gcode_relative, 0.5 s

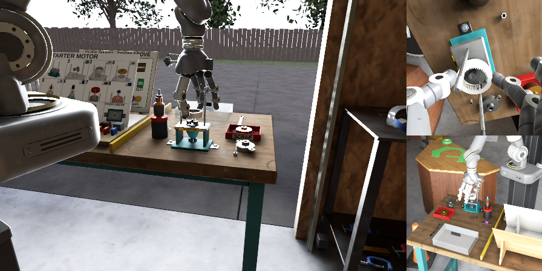R 509 -61 122, 0 0 -100, 100 1 0, 52, tips 0 -39 176, 30 94 176, 0 37 178, -30 94 176. Base. Camera -167 -529 329, 79 50 -34, 54 -84 1

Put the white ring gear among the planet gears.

G91 G1 X-0.3 Y1.0 Z-18.5 A0.0 B0.0 C0.0 S37.4
